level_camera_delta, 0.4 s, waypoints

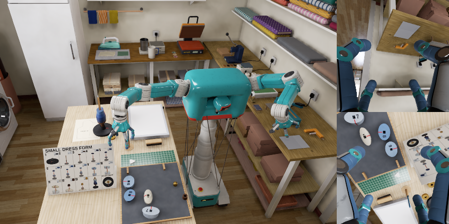R -201 869 916, -2 100 -9, -55 6 84, 105, tips 0 -59 123, 59 0 123, 0 59 124, -59 0 123. L 703 882 1071, 55 77 33, -83 44 34, 84, tips 0 48 123, 49 0 123, 0 -49 123, -49 0 123. Base. Camera 1257, 2 60 80, 100 -4 0

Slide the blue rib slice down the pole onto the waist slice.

R500500501t500500500i500500500m500500500r500500500 L500500501500500500501i500500500m500500500r500500500 B585500502
